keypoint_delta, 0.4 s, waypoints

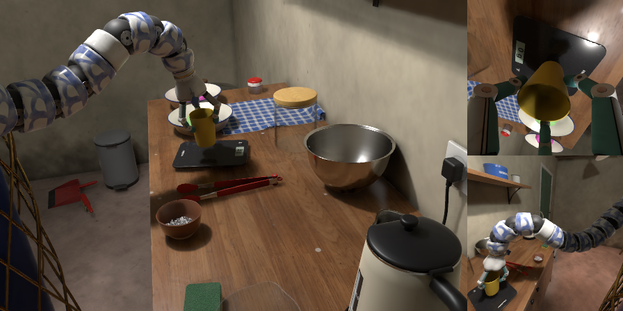R -127 466 1138, 20 96 20, -95 13 29, 65, tips 0 -40 146, 35 20 146, -36 21 146. Camera 594, -3 46 89, 100 8 0

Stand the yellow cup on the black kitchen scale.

R500501498487501505515497496t500505499i493497498m507496499
